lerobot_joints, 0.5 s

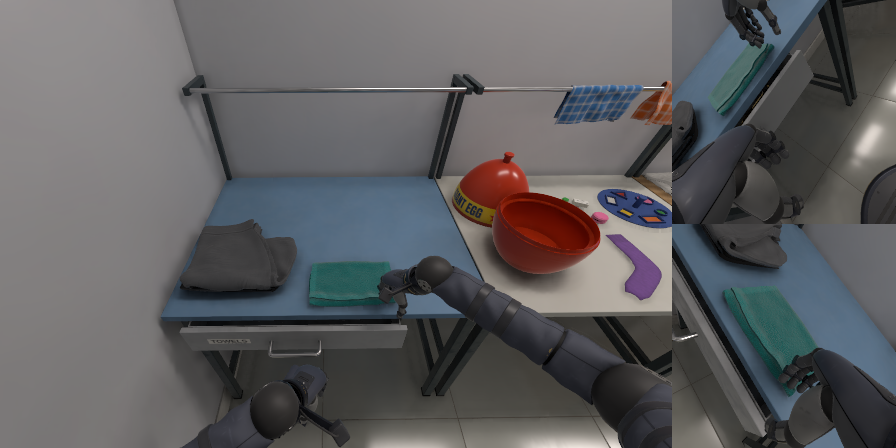R joints 40 34 -58 89 41 -60 21, 553 -147 842, -13 -6 -99, 89 43 -14, 48, tips 15 15 124, 21 78 125, 4 78 125, -13 79 122, -27 81 110. L joints 2 24 -51 117 0 -74 35, 336 51 797, -13 6 -99, -92 37 14, 49, tips 15 -15 125, 21 -78 125, 4 -79 125, -13 -79 122, -28 -81 110. Torso joints 787. Base. Head 0 42. Camera 134 0 1505, 74 0 -67, 0 -100 0
{"right_j1.pos": 39.6, "right_j2.pos": 34.4, "right_j3.pos": -58.3, "right_j4.pos": 89.1, "right_j5.pos": 40.7, "right_j6.pos": -59.9, "right_j7.pos": 20.8, "right_grip.pos": 50, "right_thumb_x.pos": 15.0, "right_thumb_y.pos": 15.5, "right_thumb_z.pos": 124.4, "right_index_x.pos": 21.0, "right_index_y.pos": 78.1, "right_index_z.pos": 125.4, "right_middle_x.pos": 3.9, "right_middle_y.pos": 78.1, "right_middle_z.pos": 125.5, "right_ring_x.pos": -12.7, "right_ring_y.pos": 79.2, "right_ring_z.pos": 121.8, "right_little_x.pos": -27.3, "right_little_y.pos": 81.2, "right_little_z.pos": 109.5, "left_j1.pos": 1.7, "left_j2.pos": 24.1, "left_j3.pos": -51.1, "left_j4.pos": 116.6, "left_j5.pos": 0.0, "left_j6.pos": -74.2, "left_j7.pos": 34.9, "left_grip.pos": 51, "left_thumb_x.pos": 15.2, "left_thumb_y.pos": -15.0, "left_thumb_z.pos": 124.6, "left_index_x.pos": 21.0, "left_index_y.pos": -78.4, "left_index_z.pos": 125.2, "left_middle_x.pos": 3.9, "left_middle_y.pos": -78.7, "left_middle_z.pos": 125.0, "left_ring_x.pos": -12.5, "left_ring_y.pos": -79.2, "left_ring_z.pos": 121.6, "left_little_x.pos": -28.0, "left_little_y.pos": -81.3, "left_little_z.pos": 109.5, "t1.pos": 786.9, "forward.pos": 0.0, "left.pos": 0.0, "turn_left.pos": 0.0, "pan.pos": 0.0, "tilt.pos": 42.1}

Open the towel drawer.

{"right_j1.pos": 41.2, "right_j2.pos": 35.4, "right_j3.pos": -57.5, "right_j4.pos": 92.2, "right_j5.pos": 42.1, "right_j6.pos": -63.3, "right_j7.pos": 21.6, "right_grip.pos": 50, "right_thumb_x.pos": 15.1, "right_thumb_y.pos": 15.7, "right_thumb_z.pos": 124.5, "right_index_x.pos": 21.0, "right_index_y.pos": 78.0, "right_index_z.pos": 125.3, "right_middle_x.pos": 3.9, "right_middle_y.pos": 78.2, "right_middle_z.pos": 125.5, "right_ring_x.pos": -12.7, "right_ring_y.pos": 78.8, "right_ring_z.pos": 121.8, "right_little_x.pos": -27.3, "right_little_y.pos": 81.2, "right_little_z.pos": 109.5, "left_j1.pos": 1.7, "left_j2.pos": 24.1, "left_j3.pos": -51.1, "left_j4.pos": 116.7, "left_j5.pos": 0.0, "left_j6.pos": -74.3, "left_j7.pos": 34.9, "left_grip.pos": 50, "left_thumb_x.pos": 15.2, "left_thumb_y.pos": -15.0, "left_thumb_z.pos": 123.8, "left_index_x.pos": 21.0, "left_index_y.pos": -78.5, "left_index_z.pos": 125.2, "left_middle_x.pos": 3.8, "left_middle_y.pos": -77.9, "left_middle_z.pos": 124.9, "left_ring_x.pos": -12.6, "left_ring_y.pos": -79.0, "left_ring_z.pos": 121.6, "left_little_x.pos": -27.9, "left_little_y.pos": -81.3, "left_little_z.pos": 109.5, "t1.pos": 760.7, "forward.pos": -0.2, "left.pos": 0.0, "turn_left.pos": 0.0, "pan.pos": 0.0, "tilt.pos": 42.0}
